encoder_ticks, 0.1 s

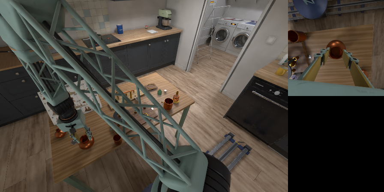R joints -26 46 121 1 13 40, 617 288 125, 1 1 -100, 26 97 1, 57. Torso joints 223. Base. Camera 49 165 898, 61 -40 -68, -54 -84 0
1752,2571,3420,2065,2196,2498,57,223,0,0,2048

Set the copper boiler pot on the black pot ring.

1800,2544,3434,2059,2212,2456,48,223,0,0,2048
